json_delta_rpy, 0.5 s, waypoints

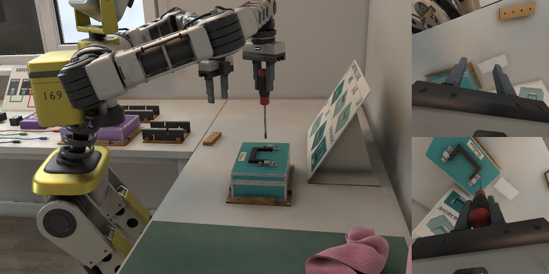R 463 54 263, 0 0 -100, -68 74 0, 29. L 341 201 201, 0 0 -100, 71 71 0, 52. Base. Camera 281 -1114 552, 1 94 -34, 100 -3 -6

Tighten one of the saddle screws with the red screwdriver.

{"right": {"position": {"x": -4.3, "y": -15.4, "z": -13.2}, "rotation": {"roll": 0.0, "pitch": 0.5, "yaw": 0.5}, "grip": 0.00}, "left": {"position": {"x": 0.0, "y": 0.0, "z": -0.1}}, "base": {"forward": -0.2, "left": 0.0, "turn_left": 0.0}}
